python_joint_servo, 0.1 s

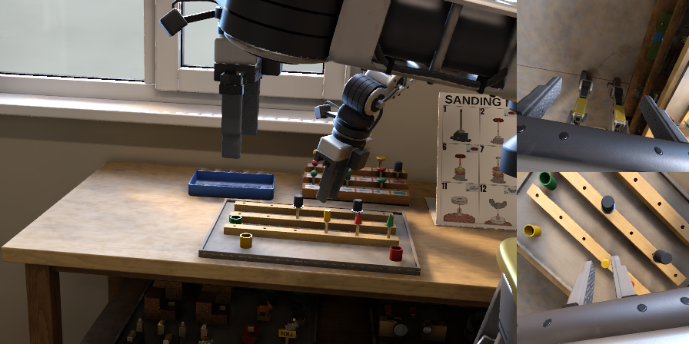R joints 46 92 -78 132 -131 63 -94, 306 -383 107, 25 -16 -95, -53 -85 0, 24. L joints 101 27 -86 104 -79 96 -102, 399 64 314, 0 0 -100, 0 -100 0, 110. Torso joints 461. Base. Camera 259 846 502, 14 -95 -28, -99 -16 4
right.servo_j([0.796, 1.611, -1.366, 2.311, -2.291, 1.096, -1.647])
right.gripper.move(0.024)
left.servo_j([1.756, 0.471, -1.499, 1.812, -1.371, 1.681, -1.783])
left.gripper.move(0.110)
torso.move(0.461)
base.move(0.000, 0.000, 0.000)

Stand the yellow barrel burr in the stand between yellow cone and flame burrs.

right.servo_j([0.790, 1.609, -1.372, 2.309, -2.302, 1.089, -1.641])
